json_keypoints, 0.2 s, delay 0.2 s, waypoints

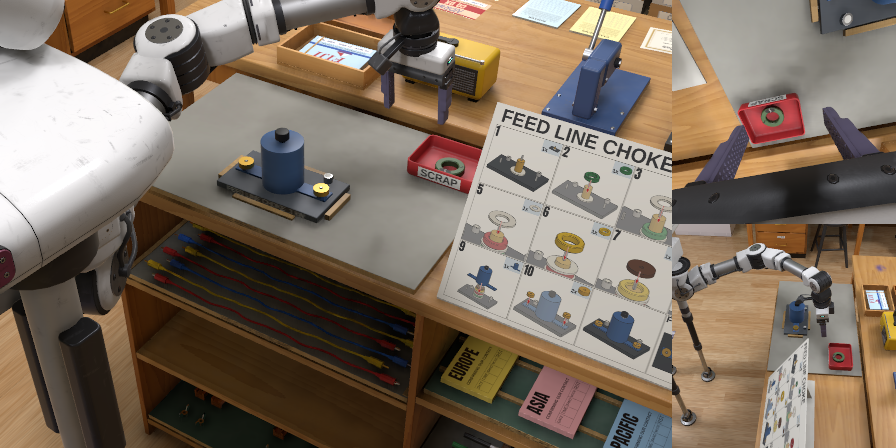R 873 -69 173, 14 1 -99, -11 99 0, 85. Base. Camera -223 -704 929, 64 46 -62, 59 -80 2
{"arm": {"points": [856.0, -70.1, 292.1, 879.1, -120.8, 173.6, 867.5, -16.5, 173.2]}, "base": [0.0, 0.0, 0.000]}

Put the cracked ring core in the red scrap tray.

{"done": true}
